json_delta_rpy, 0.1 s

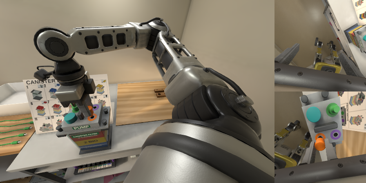R 358 -144 256, 0 0 -100, 71 -70 0, 25. L 362 178 417, 0 0 -100, 0 -100 0, 110. Base. Head -54 38. Camera 91 -70 505, 46 -64 -61, -81 -59 0

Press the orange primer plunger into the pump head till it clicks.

{"right": {"position": {"x": 0.1, "y": 0.1, "z": -4.4}, "grip": 0.14}}
